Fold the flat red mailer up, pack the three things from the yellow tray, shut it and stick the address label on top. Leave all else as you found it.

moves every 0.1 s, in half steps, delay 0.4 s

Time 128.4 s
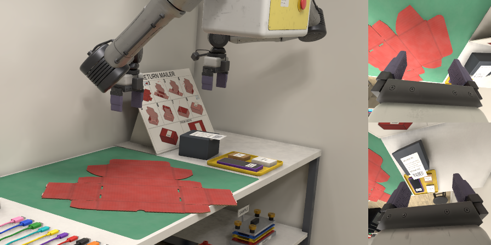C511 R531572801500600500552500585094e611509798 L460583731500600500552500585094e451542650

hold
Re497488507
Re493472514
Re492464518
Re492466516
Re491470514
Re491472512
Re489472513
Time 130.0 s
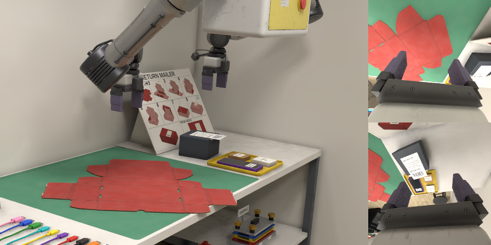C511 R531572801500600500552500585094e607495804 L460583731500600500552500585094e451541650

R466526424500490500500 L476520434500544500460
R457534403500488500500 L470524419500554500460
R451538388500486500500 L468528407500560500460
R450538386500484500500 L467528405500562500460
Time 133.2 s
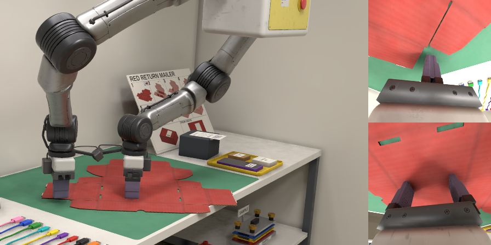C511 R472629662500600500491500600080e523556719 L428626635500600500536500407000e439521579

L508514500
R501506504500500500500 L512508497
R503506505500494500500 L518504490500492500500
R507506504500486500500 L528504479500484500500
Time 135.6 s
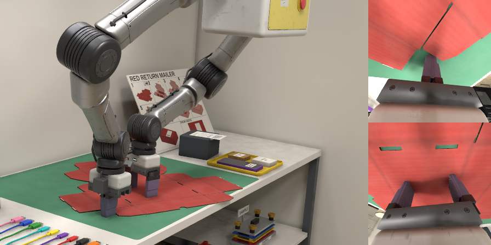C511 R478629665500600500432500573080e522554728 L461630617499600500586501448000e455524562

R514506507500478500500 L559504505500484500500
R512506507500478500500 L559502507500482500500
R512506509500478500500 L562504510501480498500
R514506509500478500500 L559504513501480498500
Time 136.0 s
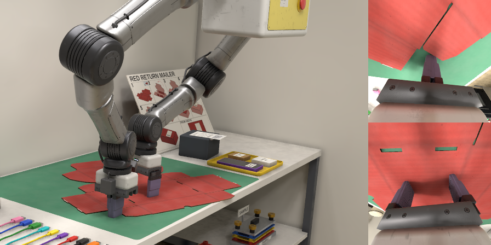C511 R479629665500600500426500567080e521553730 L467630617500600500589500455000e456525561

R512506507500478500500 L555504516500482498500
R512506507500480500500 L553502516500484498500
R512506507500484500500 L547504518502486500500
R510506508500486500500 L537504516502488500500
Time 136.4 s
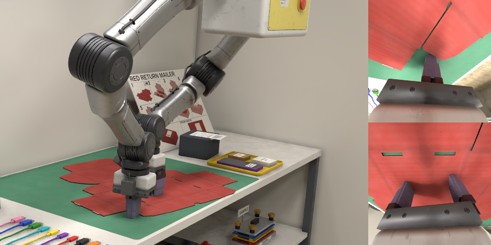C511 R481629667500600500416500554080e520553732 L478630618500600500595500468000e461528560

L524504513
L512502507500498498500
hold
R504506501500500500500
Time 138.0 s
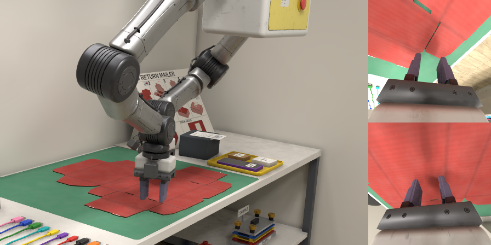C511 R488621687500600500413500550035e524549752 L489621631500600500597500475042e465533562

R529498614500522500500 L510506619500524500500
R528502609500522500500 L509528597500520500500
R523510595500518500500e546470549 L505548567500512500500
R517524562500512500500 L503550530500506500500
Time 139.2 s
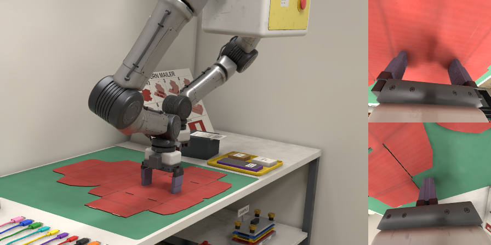C511 R499626737499600500434500575000e550538786 L492629677500600500584500446093e465556605

R500510498 L499524496
R500516498
R498518500500498498500
R497516497
R496510491
R493504489
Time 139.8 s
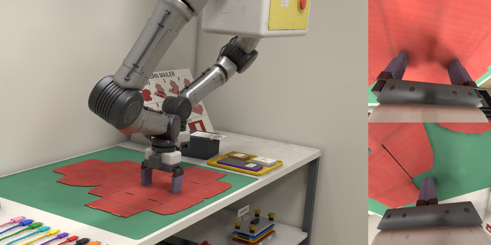C511 R499627737499600500434500575000e550539785 L492629677500600500584500446093e465556605

R490504482
R490500482
R492494485
R492486485
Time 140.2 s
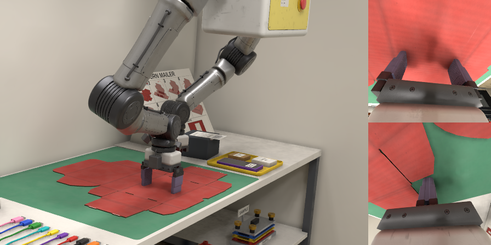C511 R498630736500600500434500575000e549540783 L492629677500600500584500446093e465556604

R492478485
R492474483
R492476483
R499496496497500503500
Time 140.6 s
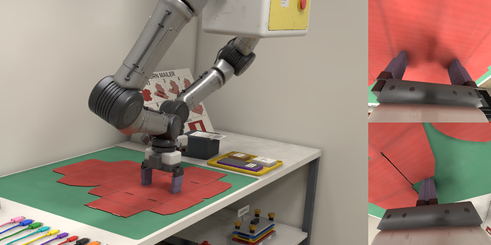C511 R498630735501600501434500575000e548541782 L492629677500600500584500446093e465556604

R508516506
R508526508
R503522503
R496512493
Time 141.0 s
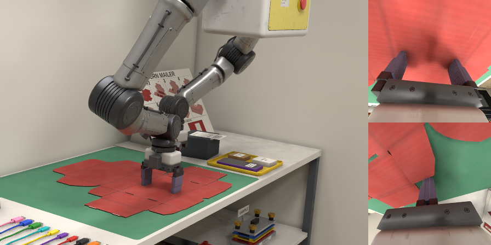C511 R497626735501600501434500575000e548539784 L492629677500600500584500446093e465556604

R492500485
R490488484
R490476482
R486460475
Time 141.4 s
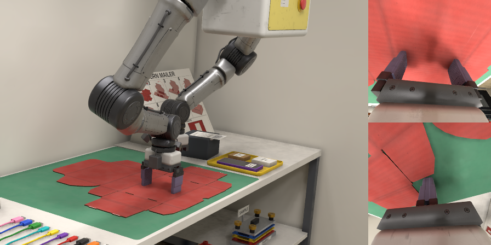C511 R498630736500600500434500575000e549541783 L492629677500600500584500446093e465556605

R480448466e481486507
R470448450
R462458433
R455478424
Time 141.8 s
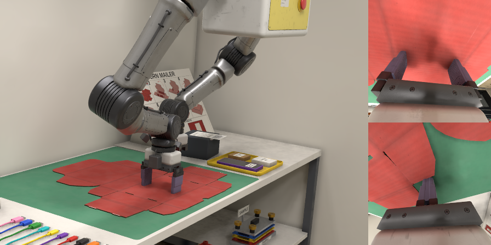C511 R498628735501600501434500575000e548541783 L492629677500600500584500446094e465556604

R455504424
R461522437 L501524496
R467540446
R477546462
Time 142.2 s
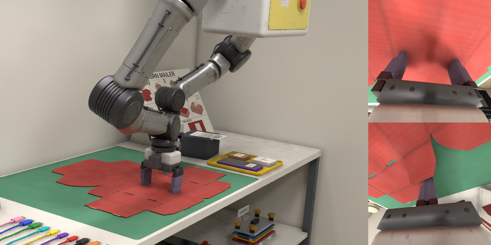C511 R493617728500600501434500575000e543538783 L492629677500600500584500446094e465556604

R487540480
R496526493
hold
R505482503
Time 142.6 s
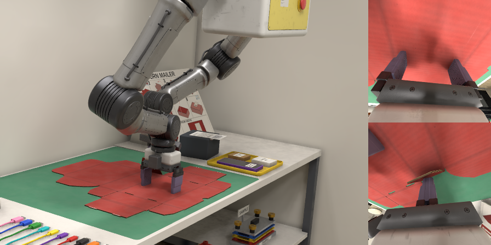C511 R484621713500600500434500575000e534544770 L492629677500600500584500446094e465556605

R508454508e499480529
R522430515
R543422518
R575446513
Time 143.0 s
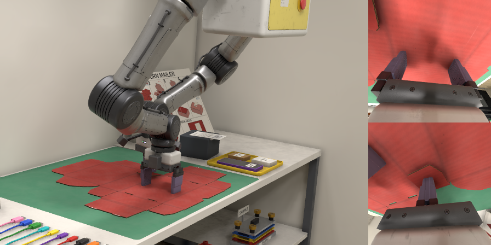C511 R482627710500600500434500575000e532547765 L492629677500600500584500446094e465556605

R598478506
R612504496
R611516492
R611520490e564510511
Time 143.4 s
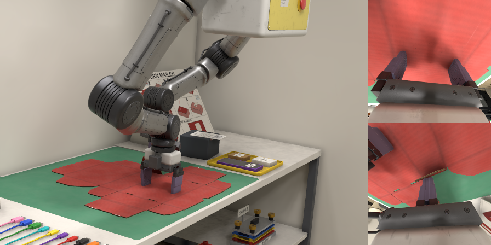C511 R487614712500600500434500575000e535542774 L492629677500600500584500446094e465556604

R611520490e562508510
R611520490
R609524491
R595540492
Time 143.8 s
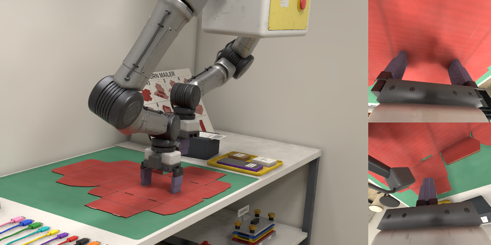C511 R508613712500600500434500575000e549543780 L492629677500600500584500446094e465556604

R577556494
R544558496
R516548498
R497530497
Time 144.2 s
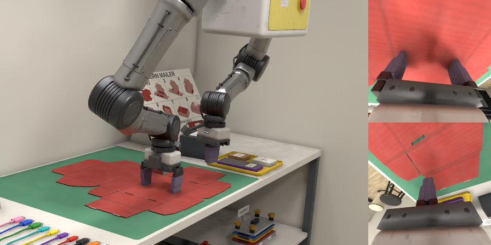C511 R531617710500600500434500575000e563545782 L492629677500600500584500446094e465556604

R494516493
R493506487e483508490
R490504482
R490500482
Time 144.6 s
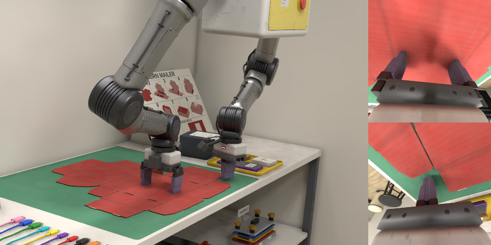C511 R542629709500600500434500575000e570549778 L492629677500600500584500446094e465556604

R492494485
R492486485
R491478488
R491476488
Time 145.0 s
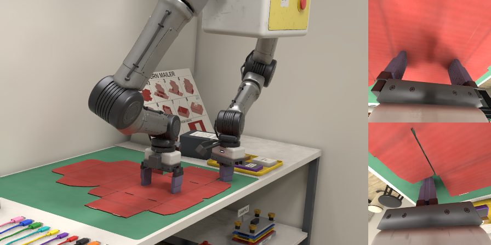C511 R541630708500600501434500575000e568550777 L492629677500600500584500446094e465556604

R491478490
R500496500
R507514513
R507524513
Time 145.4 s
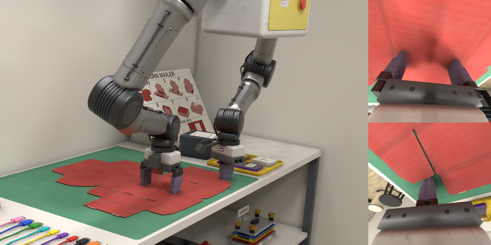C511 R541628707501600501434500575000e567550777 L491629677500600500584500446094e465556604

R504524507
R496512493
R492498485
R492490485
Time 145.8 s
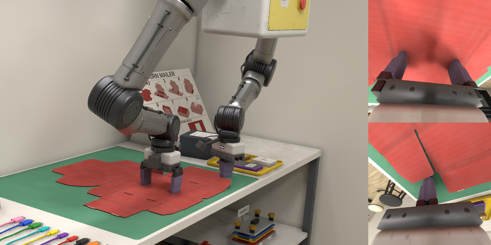C511 R541627707500600500434500575000e568549778 L491629677500600500584500446094e465556604

R494478485
R489460478e486498501
R482448467e477500497
R470448454
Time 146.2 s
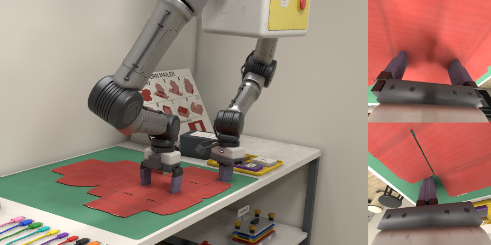C511 R540630707500600501434500575000e568550776 L491629677500600500584500446094e465556604

R470460452
R466476444
R462496437
R463522439
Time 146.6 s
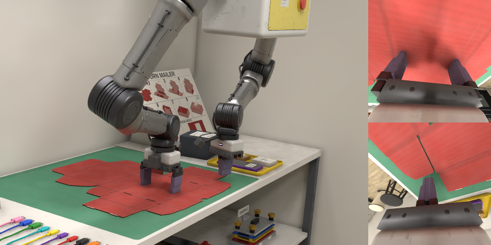C511 R538622704500600500434500575000e565550776 L491629677500600500584500445094e465556604

R467542446
R477546464e473516455
R489540480
R497526495
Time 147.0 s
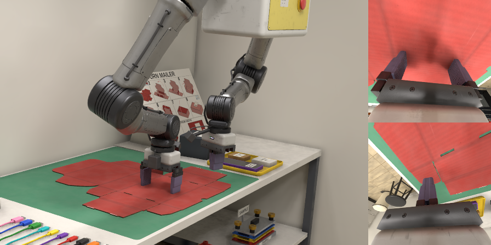C511 R531617692500600500434500575000e558555767 L491629677500600500584500445094e465556605

R501514498
hold
hold
hold
